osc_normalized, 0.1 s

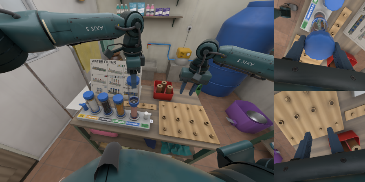R 390 -340 245, 0 1 -100, 49 87 1, 34. L 443 -78 319, 0 0 -100, 99 -11 0, 57. Base. Head -13 42. Camera 111 -19 561, 72 -16 -67, -22 -98 0

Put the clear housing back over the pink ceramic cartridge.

[0.000, 0.000, 0.000, 0.000, 0.000, 0.000, 0.38, -0.004, 0.000, -0.048, 0.000, 0.000, 0.000, 0.14, 0.000, 0.000, 0.000, 0.000, 0.000]
